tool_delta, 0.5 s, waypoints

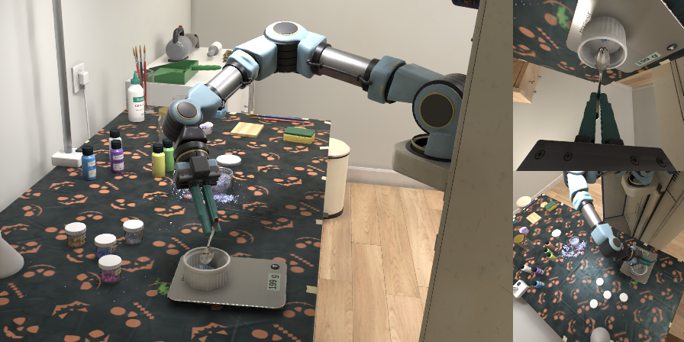R -59 524 983, 30 60 -74, 92 1 39, 7. Camera 663, 2 38 92, 100 -5 0

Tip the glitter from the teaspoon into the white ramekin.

R500499499500500500493
